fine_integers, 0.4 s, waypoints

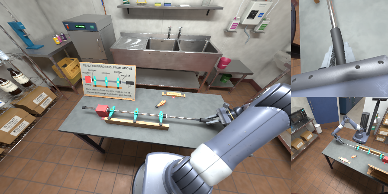R 401 -217 917, -1 71 -70, 100 2 0, 24. Base. Head 8 48. Camera 19 163 1526, 66 9 -74, 14 -99 0
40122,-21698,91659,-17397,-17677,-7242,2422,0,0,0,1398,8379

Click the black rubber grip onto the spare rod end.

40235,-20880,91432,-17414,-17684,-7222,98,1,2,0,1391,8377
